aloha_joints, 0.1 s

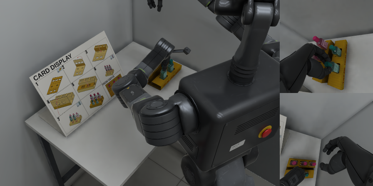R joints 86 14 -51 53 49 -90 24, 655 -142 372, -14 0 -99, 99 6 -14, 33, tips 15 23 125, 24 71 125, 7 71 125, -10 40 66, -22 39 59. L joints 60 -5 -73 59 33 -57 37, 553 -143 98, 1 -2 -100, -87 49 -2, 12, tips 15 -32 124, 24 -59 126, 6 -60 125, -10 -43 56, -22 -42 51. Torso joints 382. Base. Camera -394 504 1074, 62 -33 -71, -47 -88 0
[1.049, -0.084, -1.276, 1.029, 0.582, -0.995, 0.640, 0.13, 0.015, -0.032, 0.124, 0.024, -0.059, 0.126, 0.006, -0.060, 0.125, -0.010, -0.043, 0.056, -0.022, -0.042, 0.051, 1.502, 0.245, -0.888, 0.929, 0.855, -1.577, 0.424, 0.34, 0.015, 0.023, 0.125, 0.024, 0.071, 0.125, 0.007, 0.071, 0.125, -0.010, 0.040, 0.066, -0.022, 0.039, 0.059, 0.382, 0.000, 0.000, 0.000]

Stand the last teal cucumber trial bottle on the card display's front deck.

[1.061, -0.082, -1.310, 1.015, 0.602, -0.973, 0.656, 0.00, 0.015, -0.042, 0.121, 0.023, -0.056, 0.124, 0.006, -0.055, 0.123, -0.010, -0.043, 0.056, -0.021, -0.041, 0.052, 1.503, 0.246, -0.888, 0.929, 0.855, -1.578, 0.424, 0.35, 0.015, 0.023, 0.124, 0.023, 0.072, 0.125, 0.007, 0.071, 0.125, -0.010, 0.040, 0.066, -0.021, 0.039, 0.059, 0.381, 0.000, 0.000, 0.000]
